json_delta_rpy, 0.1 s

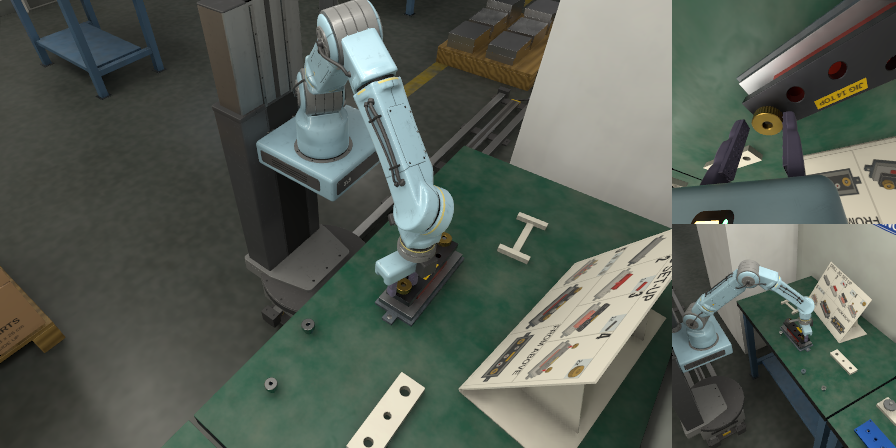R 538 -295 897, -1 -1 -100, 33 95 -1, 41. Base. Camera 787 -809 1630, -45 53 -72, 78 63 -2

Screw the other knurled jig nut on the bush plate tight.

{"arm": {"position": {"x": -2.8, "y": -0.1, "z": -0.3}, "rotation": {"roll": 0.1, "pitch": -0.1, "yaw": 12.0}}}
